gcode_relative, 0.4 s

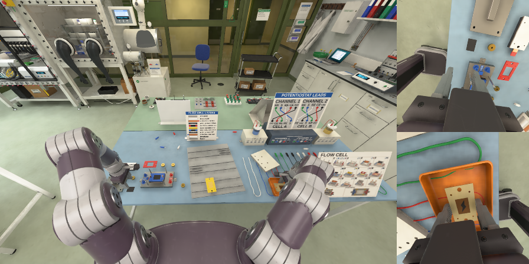R 394 -556 17, 0 -1 -100, -100 4 0, 55. L 372 390 153, 0 1 -100, 100 0 1, 44. Base. Camera 25 -2 868, 72 -1 -69, -1 -100 0

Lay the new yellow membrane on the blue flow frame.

T1 G91 G1 X-0.2 Y0.0 Z6.3 A0.0 B0.0 C0.0 S70.4
